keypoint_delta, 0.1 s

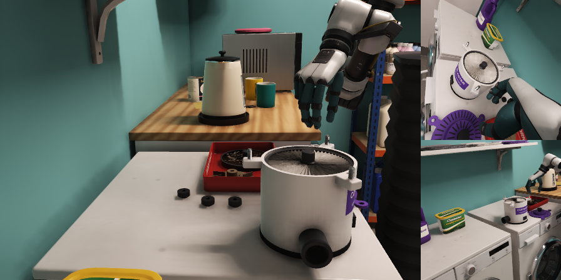R 221 174 723, -1 100 0, -73 -1 -68, 47, tips 15 16 125, 23 78 125, 6 78 125, -10 40 66, -21 39 59. Base. Camera 354, -1 28 96, 100 3 0

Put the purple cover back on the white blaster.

R515542532502500506500501495t500500500i500500500m500501500r500500500l500500500 B500500500
